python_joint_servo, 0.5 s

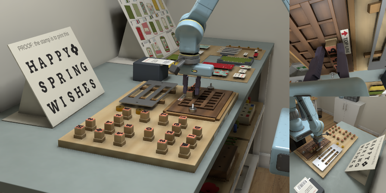R joints 14 30 12 124 -22 31 91, 474 -35 885, 1 0 -100, 100 0 1, 27. Torso joints 507. Camera 135 1246 1287, 34 -89 -31, -93 -36 2
arm.servo_j([0.246, 0.531, 0.206, 2.158, -0.376, 0.537, 1.584])
arm.gripper.move(0.027)
torso.move(0.507)

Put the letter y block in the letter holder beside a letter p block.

arm.servo_j([0.083, 0.548, 0.232, 2.036, -0.401, 0.665, 1.713])
arm.gripper.move(0.032)
